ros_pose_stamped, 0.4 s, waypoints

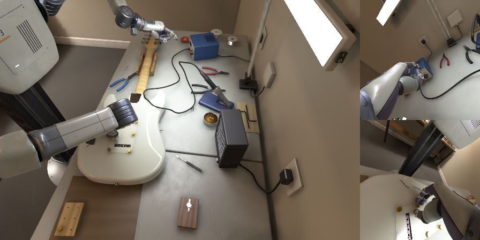R 424 -85 81, 0 1 -100, -93 37 0, 17, tips 15 31 124, 24 63 125, 6 63 125, -10 40 66, -22 39 59. L 429 465 137, 32 20 -93, -79 -48 -37, 0, tips 33 -78 94, 29 -110 121, 5 -40 64, -10 -37 59, -22 -37 54. Base. Camera 791 -405 716, -19 58 -79, 95 31 0
right_pose: {position: {x: 0.4237, y: -0.0847, z: 0.0812}, orientation: {x: -0.561, y: 0.828, z: 0.005, w: 0.003}}
right_gripper: {position: 0.0171}
right_thumb: {thumb_x: 0.0150, thumb_y: 0.0307, thumb_z: 0.1242}
right_index: {index_x: 0.0239, index_y: 0.0628, index_z: 0.1250}
right_middle: {middle_x: 0.0060, middle_y: 0.0629, middle_z: 0.1252}
right_ring: {ring_x: -0.0103, ring_y: 0.0402, ring_z: 0.0657}
right_little: {little_x: -0.0215, little_y: 0.0389, little_z: 0.0595}
left_pose: {position: {x: 0.4294, y: 0.4647, z: 0.1370}, orientation: {x: -0.857, y: 0.480, z: -0.092, w: 0.166}}
left_gripper: {position: 0.0000}
left_thumb: {thumb_x: 0.0330, thumb_y: -0.0781, thumb_z: 0.0945}
left_index: {index_x: 0.0292, index_y: -0.1104, index_z: 0.1210}
left_middle: {middle_x: 0.0053, middle_y: -0.0404, middle_z: 0.0640}
left_ring: {ring_x: -0.0100, ring_y: -0.0373, ring_z: 0.0590}
left_little: {little_x: -0.0219, little_y: -0.0372, little_z: 0.0540}
base: {forward: 0.0000, left: 0.0000, turn_left: 0.000}

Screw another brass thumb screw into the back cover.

right_pose: {position: {x: 0.4236, y: -0.0843, z: 0.0812}, orientation: {x: -0.874, y: 0.486, z: 0.000, w: 0.004}}
right_gripper: {position: 0.0176}
right_thumb: {thumb_x: 0.0151, thumb_y: 0.0307, thumb_z: 0.1243}
right_index: {index_x: 0.0239, index_y: 0.0619, index_z: 0.1250}
right_middle: {middle_x: 0.0060, middle_y: 0.0635, middle_z: 0.1252}
right_ring: {ring_x: -0.0103, ring_y: 0.0403, ring_z: 0.0658}
right_little: {little_x: -0.0213, little_y: 0.0392, little_z: 0.0595}
left_pose: {position: {x: 0.4295, y: 0.4644, z: 0.1379}, orientation: {x: -0.856, y: 0.480, z: -0.093, w: 0.166}}
left_thumb: {thumb_x: 0.0332, thumb_y: -0.0783, thumb_z: 0.0948}
left_index: {index_x: 0.0291, index_y: -0.1107, index_z: 0.1207}
left_middle: {middle_x: 0.0053, middle_y: -0.0404, middle_z: 0.0639}
left_ring: {ring_x: -0.0101, ring_y: -0.0374, ring_z: 0.0588}
left_little: {little_x: -0.0217, little_y: -0.0370, little_z: 0.0544}
base: {forward: 0.0001, left: -0.0001, turn_left: 0.000}
